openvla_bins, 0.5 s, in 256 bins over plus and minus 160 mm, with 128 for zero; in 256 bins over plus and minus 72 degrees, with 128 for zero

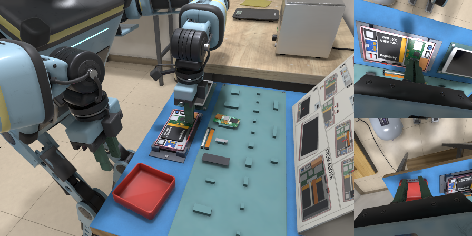R -142 86 553, 13 80 58, 31 -59 75, 29. L 35 -3 722, 3 79 62, 32 -59 74, 3. Base. Camera 468, -4 -79 -61

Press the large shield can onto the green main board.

128 128 128 128 128 128 68 129 134 132 128 127 127 15 128 128 128
